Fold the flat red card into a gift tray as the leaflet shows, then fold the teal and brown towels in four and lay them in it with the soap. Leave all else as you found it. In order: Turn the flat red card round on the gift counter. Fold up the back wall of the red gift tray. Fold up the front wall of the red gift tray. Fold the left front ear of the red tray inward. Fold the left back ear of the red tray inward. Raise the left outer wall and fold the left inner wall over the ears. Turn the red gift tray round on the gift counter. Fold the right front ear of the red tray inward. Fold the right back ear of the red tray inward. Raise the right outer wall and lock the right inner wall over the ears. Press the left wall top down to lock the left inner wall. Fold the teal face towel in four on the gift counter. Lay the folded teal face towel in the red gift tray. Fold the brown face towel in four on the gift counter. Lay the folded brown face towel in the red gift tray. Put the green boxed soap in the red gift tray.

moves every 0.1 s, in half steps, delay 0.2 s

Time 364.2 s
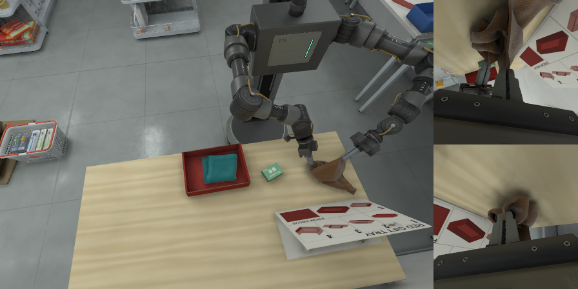C563 R610733342541578452544529585003e525654371 L639717341428555458513452413003e722654418

R500462510502478503500 L523476520512502506500
R500462510504478502500e482466503 L523476520512502506500
R499462508504480502500 L521476521509502506500
R496460511504480502500 L521476521509502506500
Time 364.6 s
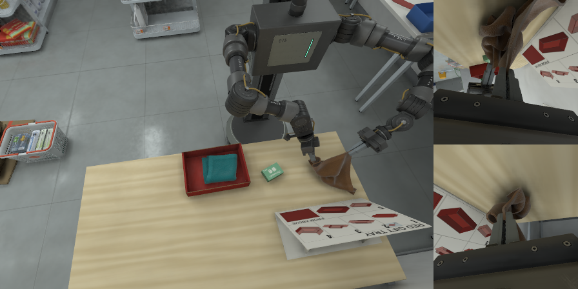C563 R610725344546580461528528592003e520648372 L645712345424555464514460410003e725652423

R497460512504478502500 L520474520509502506500
R495460514506478501500 L520474520511502504500
R495460514507478502500 L520472523511502504500
R494462515507478502500 L518470524508502504500
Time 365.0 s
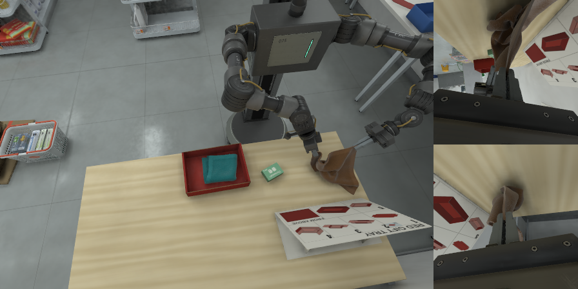C563 R610716346551581471513526596003e516642372 L649707349422554469514467407003e729650428

R495460516506480501500 L520470523506502505500
R493460518506482501500 L520470523508500504500e509480521
R493460518507482502500 L517470522508500504500e510482523
R493460518508484501500 L515470523508502504500
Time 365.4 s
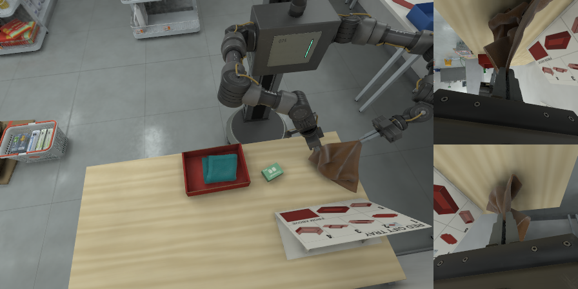C563 R608707350553583484497521598003e512635374 L654700355420553473514474405003e732646434

R495460516507486500500e492470509 L515470523508502504500
R495460516507490500500 L515470523508500504500
R493460518507494500500 L513468523508500504500
R495460519507496500500 L511470524508500504500
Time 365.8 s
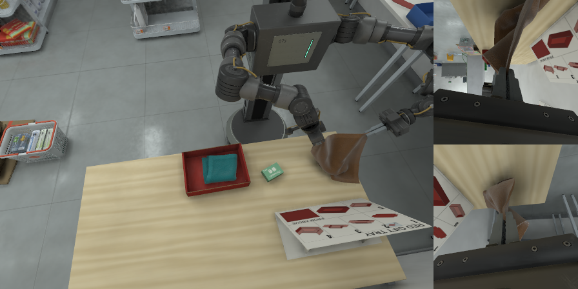C563 R607700353554584493488517598003e511631375 L657694359418553477514479403003e734644437

R496460518507498500500 L508470524508502501500
R497460520507498500500 L509470526508502501500
R496460521506498501500 L509470526507500502500
R496458521506498501500 L507470525507500502500
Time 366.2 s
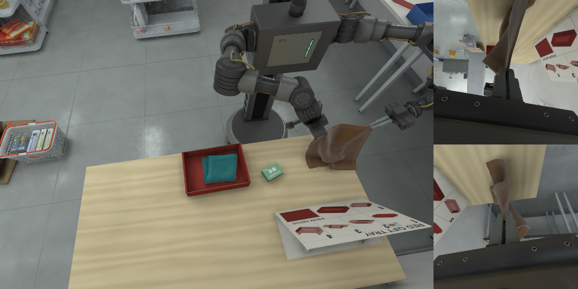C563 R606690358555584499485511598003e508625378 L660687365417553480514485402003e736642443

R495458524507498500500 L507468525508500501500
R494464522 L505470524508500501500
R495468519504500499500 L504474522507500502500
R496470518504500499500 L503476520506502501500
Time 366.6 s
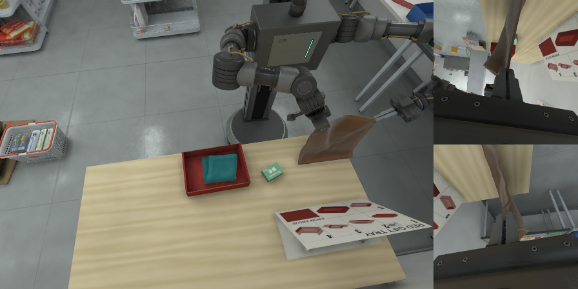C563 R605682362555584503484507599003e507621380 L662681370417552483515491401003e738640448

R498472517504500499500 L503480520506502501500
R498476514 L502482516504500499500
R497482512502502499500 L501484514504500499500
R498486511502502499500e495488506 L500488510
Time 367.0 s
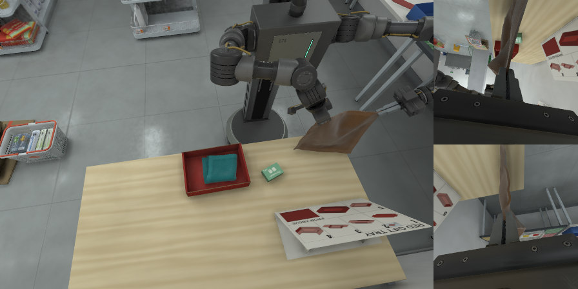C563 R605676366555583505485505599003e506618381 L662677374416553485514494401003e738639450

R499488508 L500490507503500500500
R499492506503500500500 L501494504
R500496503 L500496503
hold
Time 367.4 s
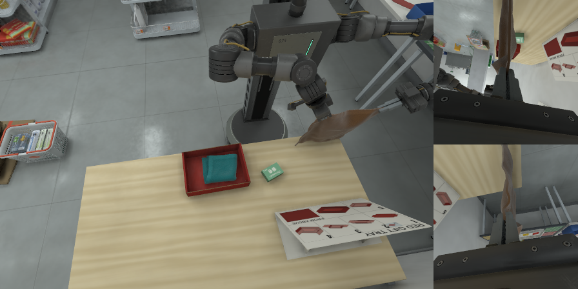C563 R605673368556583505486504599003e505616382 L662674376416553486514496401003e739639451

hold
hold
hold
hold
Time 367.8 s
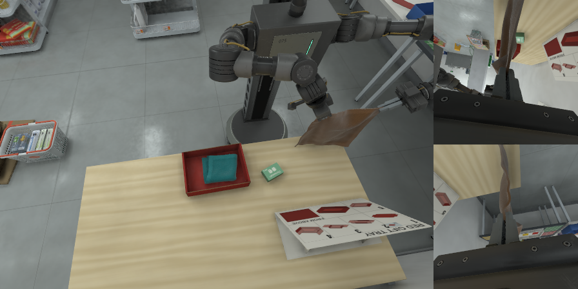C563 R605673368556583505486503599003e505616382 L662674376416553486514496401003e739639452

hold
hold
R498498501
hold
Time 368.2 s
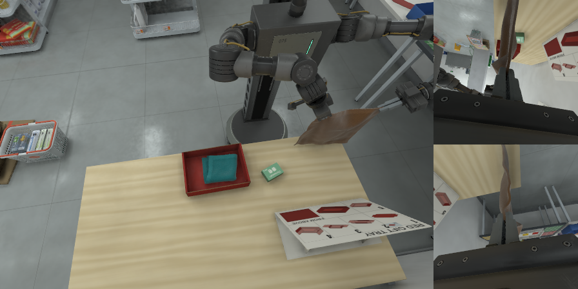C563 R605673368556583505486503599003e505616382 L662674376416553486514496401003e739639452

hold
R500500500
hold
hold
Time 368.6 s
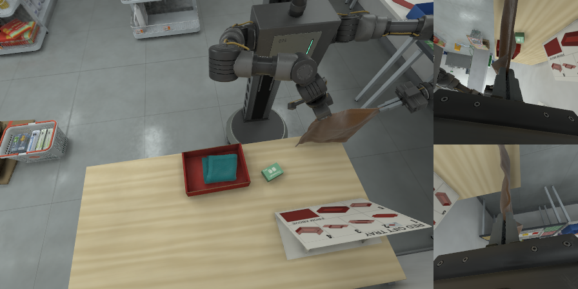C563 R605673368556583505486503599003e505616382 L662674376416553486514496401003e739639452

hold
hold
hold
hold
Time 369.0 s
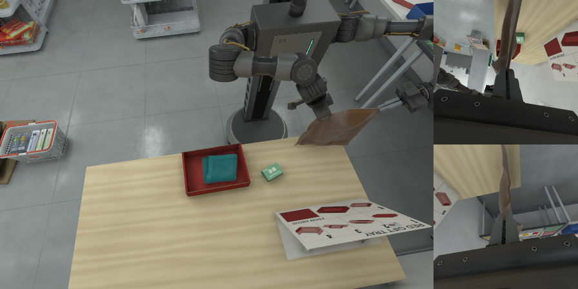C563 R605673368556583505486503599003e505616382 L662674376416553486514496401003e739639452

hold
hold
hold
hold
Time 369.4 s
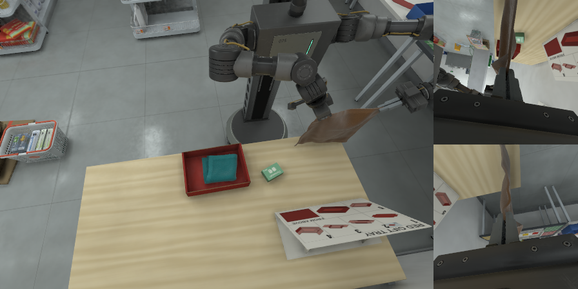C563 R605673368556583505486503599003e505616382 L662674376416553486514496401003e739639452

hold
hold
hold
hold
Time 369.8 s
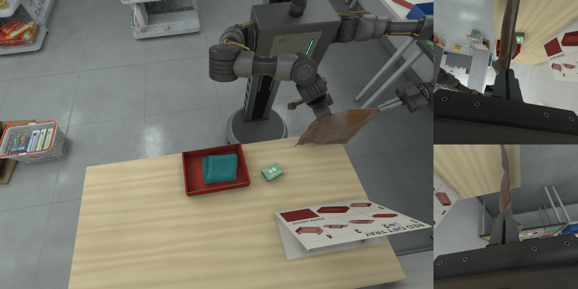C563 R605673368556583505486503599003e505616382 L662674376416553486514496401003e739639452

hold
hold
hold
hold
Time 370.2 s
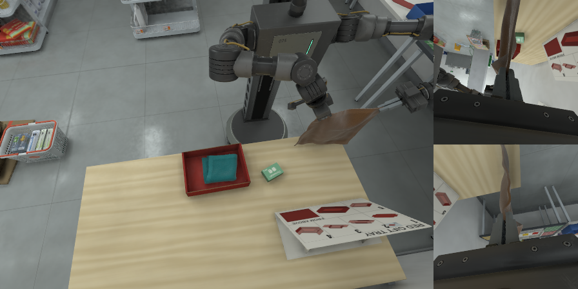C563 R605673368556583505486503599003e505616382 L662674376416553486514496401003e739639452

hold
hold
R500500503 L500500503
R498500504 L499500506
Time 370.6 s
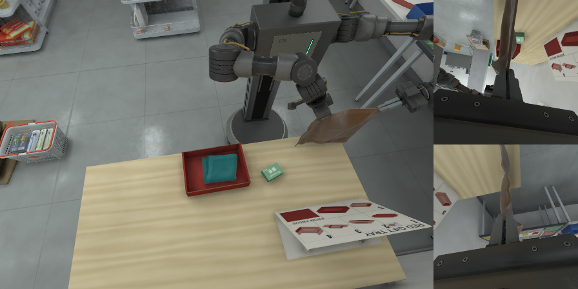C563 R605673368556583505486503599003e505616382 L662674376416553486514496401003e739639452

R498500507 L500498507501500502500
R497500510 L500498510
R497500515501500502500 L498500514501500502500
R496498518 L496500518
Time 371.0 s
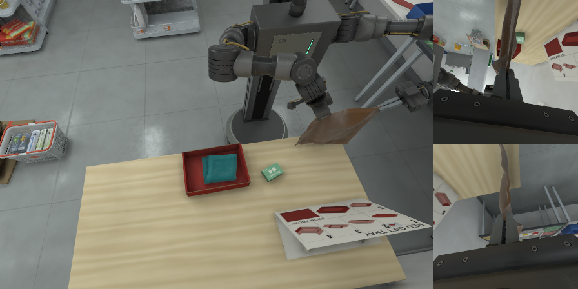C563 R604673369556583505486503599003e504616382 L663674377416553486514497401003e739639452

R496498521501500502500 L497500522501500502500
R494500525501500502500 L498498524502500503500e506502521
R492500526502500503500 L498498527
R492500529 L497498530501500502500
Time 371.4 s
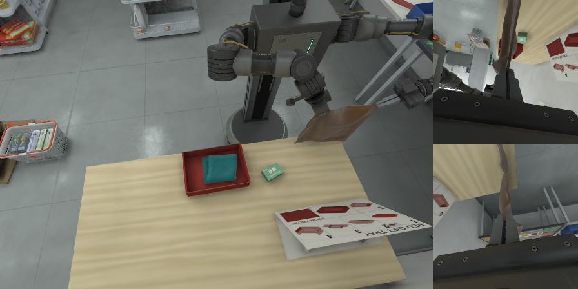C563 R604673373555584506486502599003e503615383 L662674382415552487515498401003e740640456

R493500530502500503500 L499500531501500502500
R494500532 L497500532502502503500
R494500532 L497500532
R493500530 L499500531
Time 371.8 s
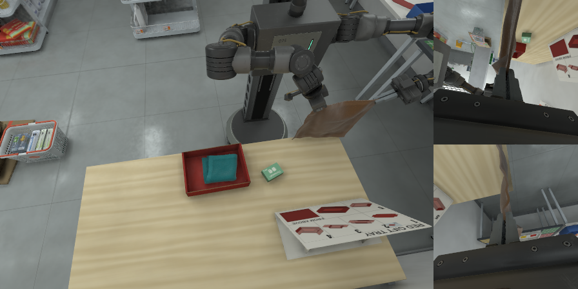C563 R602673379553585507486501599003e503615383 L662674387415551487515499401003e742642461

R492500529503500500500 L499498531
R493500530e495490506 L499498531
R493504530e495492506 L499504531503500500500
R493508533 L500510533
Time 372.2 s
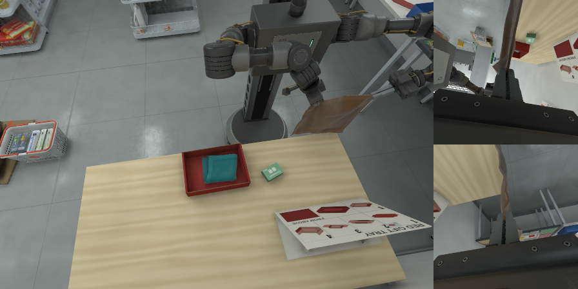C563 R601673385553585508486500599003e501614384 L662674394414550488514499401003e743645466

R493514533 L500514533
R493518528 L500518530
R495522519 L499522521
R496524511 L500524513
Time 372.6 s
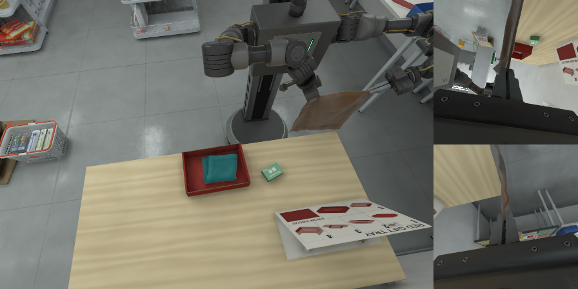C563 R600675392553585508486500599003e500614384 L662676401414550488514500401003e744648472

R498530504501498502500 L501528504
R500534500503498500500 L500532500503500500500
R500534500506500501500 L500534500506500501500
R500530500 L500532500
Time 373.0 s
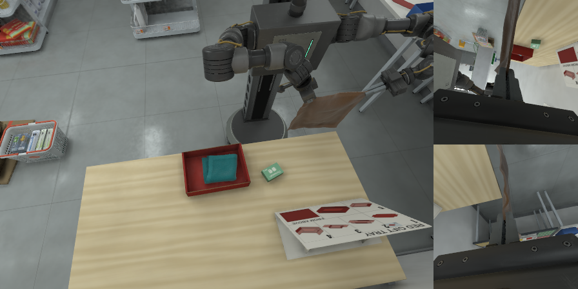C563 R599681394552585508485499599003e500616383 L662682403414550488514501401003e745651475

R501522494503500500500 L501524494503500500500
R500516487503500500500 L502518489504500499500
R502514476506500501500 L503514478504500499500
R505512466 L505512466503500500500
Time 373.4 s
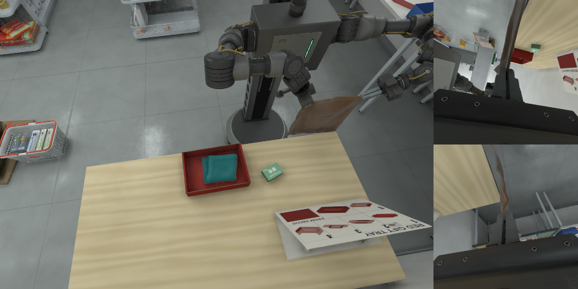C563 R599687393552585511485496599003e501621380 L662688402414550490514504401003e745651473

R506512465503500500500 L505512464504498502500e497486470
R504512469503500500500 L506512468506498501500e493486468
R504512472503500500500 L505512474e494488472
R505514474506502501500 L503514475503500500500
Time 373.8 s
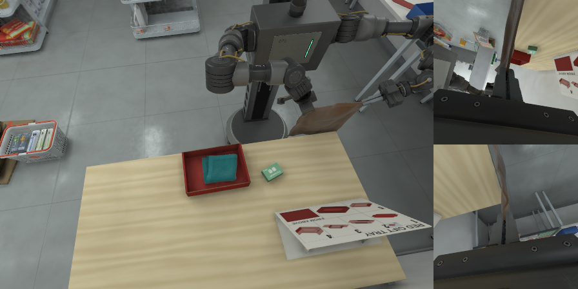C563 R600690387552585513485493599003e502625379 L663691396414550491514507401003e744649467

R505516474 L502514473506500501500
R505516474503500500500 L504516472506500501500
R503516475506500501500e509508496 L505516474506500501500
R503516475506500501500e509506496 L503516475
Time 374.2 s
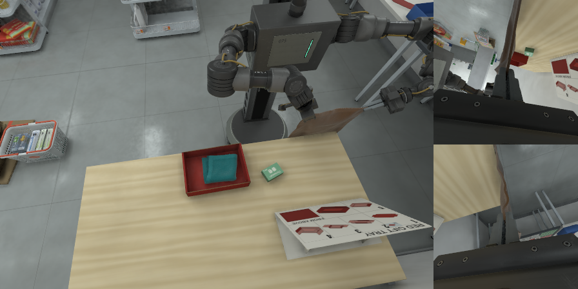C563 R601693381551584516486490599003e503628378 L663694390414550493514510402003e742647461

R503516475506500501500 L503516475503500500500
R503516475 L503518475506500501500
R502516473503500500500 L505518474
R503516475504500502500 L503516475506498501500
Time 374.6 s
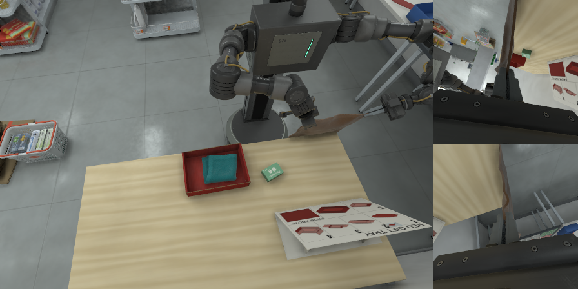C563 R602697375551584519486486598003e505631376 L664698384413550495514514402003e740646452

R503518475506500501500 L505516476
R505520476 L505518476503500500500
R503520475503500500500 L505520476503500500500
R503518475503500500500 L502520476506500501500
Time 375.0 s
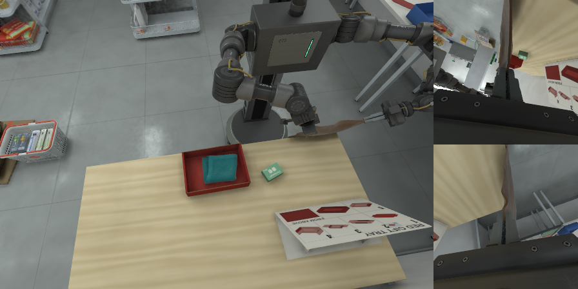C563 R603701369550583522486483597003e508634375 L665702378413549496514517402003e738647447

R503518478506500501500 L503518478
R503520478 L503518478503500500500
R503520478503502500500 L505520476503500500500
R505518476503502500500 L503520475506500501500
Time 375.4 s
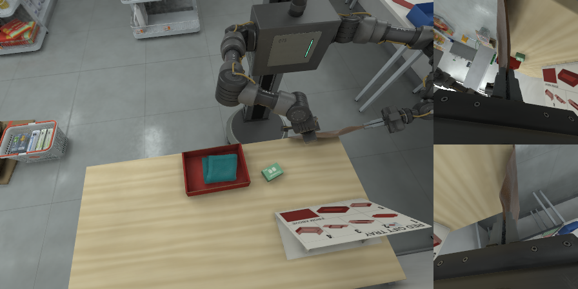C563 R603705365550583525486480597003e510636374 L666705374413549497514520403003e737648442

R505520476506500501500 L502520476
R502520476 L503520478504500499500
R502518476504500502500 L505518476506500501500
R505516476506500501500 L505518476506500501500
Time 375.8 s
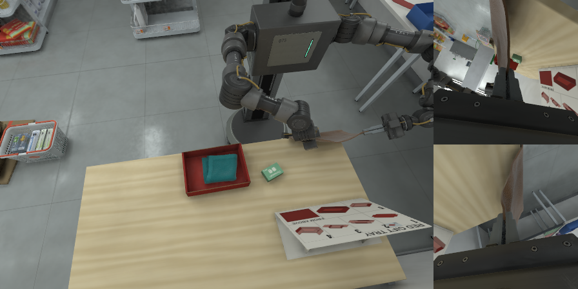C563 R604709360550582527486477596003e514639373 L667710369413549499514522404003e734650436

R505518476506500501500 L503518478506500501500
R503518478506500501500 L503518478
R503516480 L501514479504500502500
R502512483503500500500 L502512483506498501500
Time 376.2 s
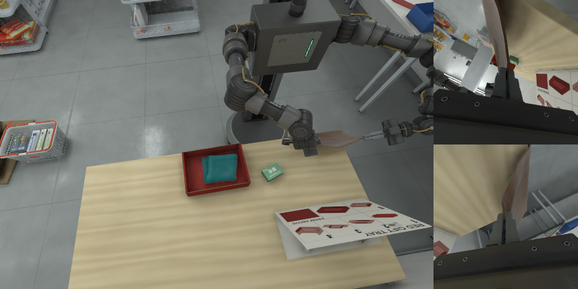C563 R605713355549582530486474595003e519641372 L667714364412548501514527405003e730651430

R503510485503500500500 L502510486
R502508486503502500500 L503508488503500500500
R502508489503500500500 L502508489
R501506492503500500500 L500506493503500500500
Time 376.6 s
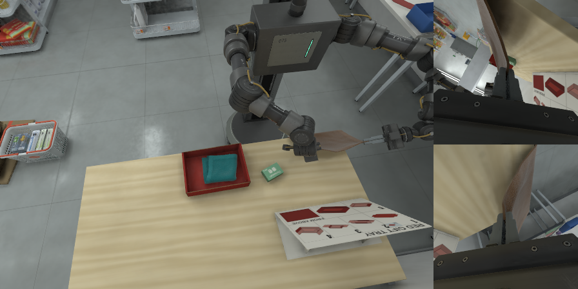C563 R606715351549581532486471595003e524643372 L668716360412548502514529405003e728653426

R501504494 L501504494
hold
hold
hold
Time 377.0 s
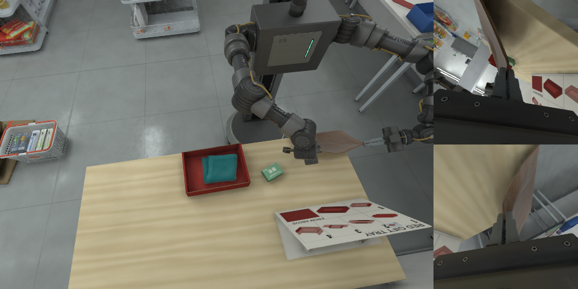C563 R606717349549581533487470594003e526644372 L668717358412548503514531406003e726654423

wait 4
L499498498
R499498498 L500498497
R500494497 L500494497
R501492494 L500492497
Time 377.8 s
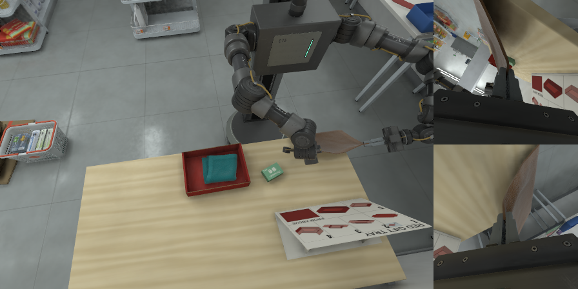C563 R606717349549581533486470594003e526644372 L668717358412548503514531406003e726654423

R501488494 L501488494
R501486494497500500500 L501486492497500500500
R501486492 L501486492
R501486492 L501486494
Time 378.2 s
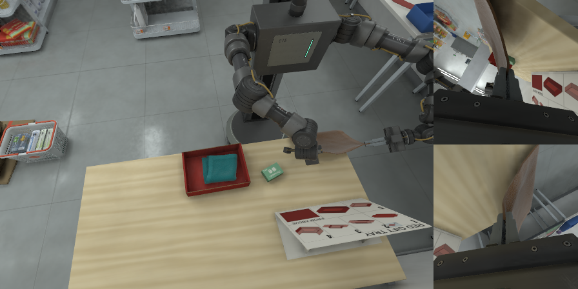C563 R606715348549581533487470594003e527643372 L668715357412548502514530406003e725654423

R501486494 L501486494499500498500
R501486494497500500500 L501486492497500500500
R500486493 L500488493
R500490493 L501490494
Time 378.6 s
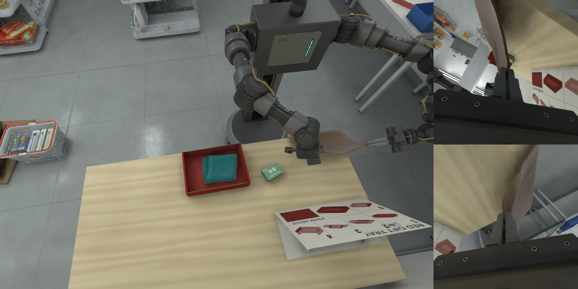C563 R606711346549581531486472595003e528641373 L669712355412548501514528405003e725652422

R500494497 L500494497
R502496499 L502496499
hold
hold
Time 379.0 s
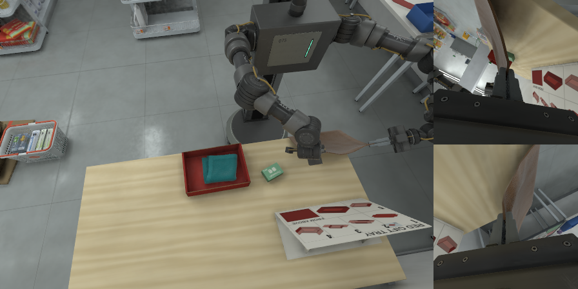C563 R606710345549581531486472595003e528640373 L669711354412548501514528405003e725651422

hold
hold
hold
hold
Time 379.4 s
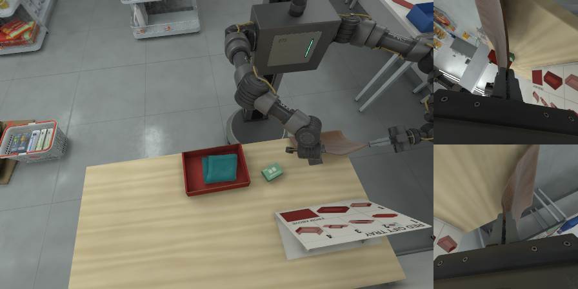C563 R606710345549581531486472595003e529640373 L669710354412548501514528405003e725651422

hold
hold
hold
hold
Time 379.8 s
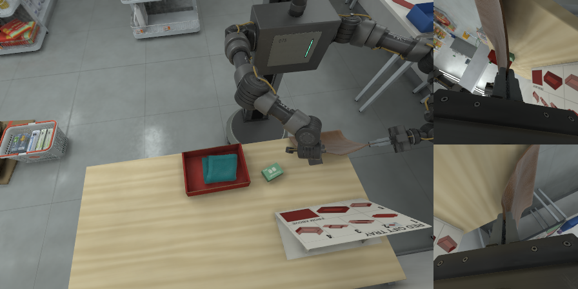C563 R606710345549581531486472595003e529640373 L669710354412548501514528405003e725651422

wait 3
R499498498 L499498498499500498500
R499494498499500498500 L500496497
R499490496497500500500 L499492496497500500500
R500486493497500500500 L501490494
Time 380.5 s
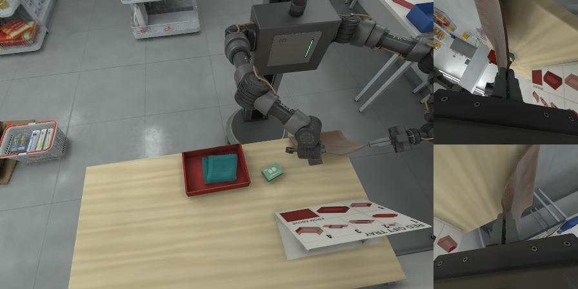C563 R606710345549581531486472595003e529640373 L669710354412548501514528405003e725651422

R501486492497500500500 L502488493497500500500
R503486490497500500500 L502490493497500500500
R502490493497500500500 L499492496497500500500
R500494497 L498494497497500500500
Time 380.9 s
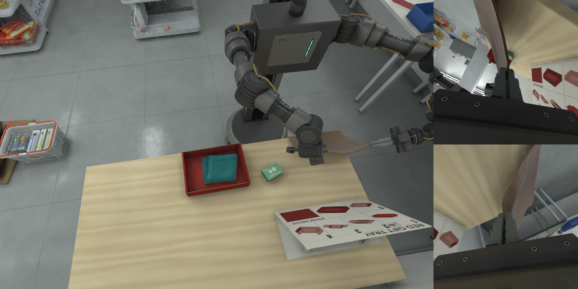C563 R607706343549582529486475596003e529637373 L669708353413549500514525404003e724650421

hold
L500500500
hold
hold
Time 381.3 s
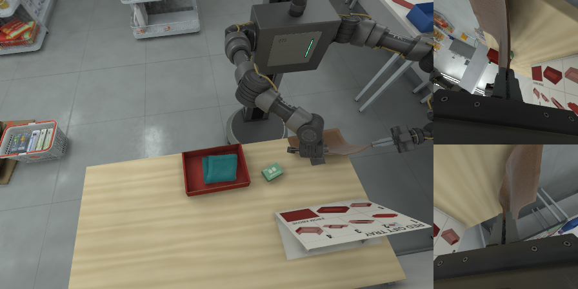C563 R607706343550582528486475596003e529637374 L669707352413549499514524404003e724649421

hold
hold
hold
hold
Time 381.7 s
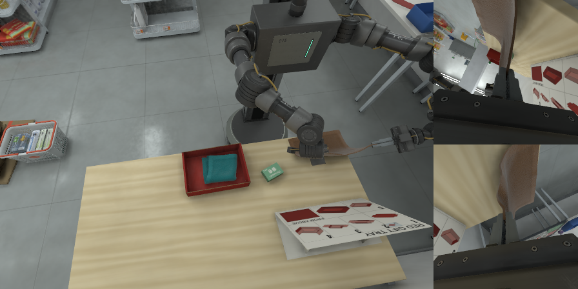C563 R607706343550582528486475596003e529637374 L669708352413549499514524404003e724650422

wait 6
L500500503
R498500504497500500500 L499500506
R497500510496500498500 L499498508497500500500
R498500514494500499500 L498498514494500499500
R496500518493500498500 L497500520492500499500
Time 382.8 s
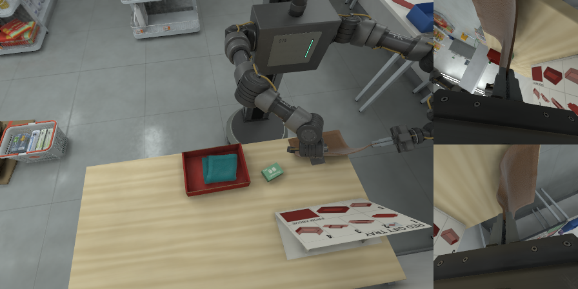C563 R607706344550582527486477596003e527637373 L669708353413549499514523404003e725649423

R498500524490500497500e464496499 L497500522492500499500
R496502528490500497500e460494500 L498500527489500498500
R496502531488500497500 L496500531486500498500
R495502536485500497500 L495502536483500498500e524494545
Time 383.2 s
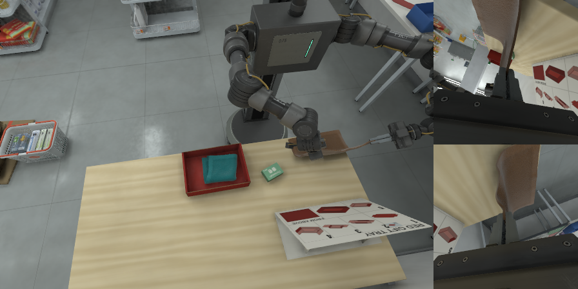C563 R606706348551583522486483597003e522637373 L669708357413549496514518403003e728650427

R494506542485500497500 L496502541483502498500
R494504542484500495500 L496504541483500498500
R496506541482500496500 L498506540482500496500
R497506542482500496500 L498506540480500497500
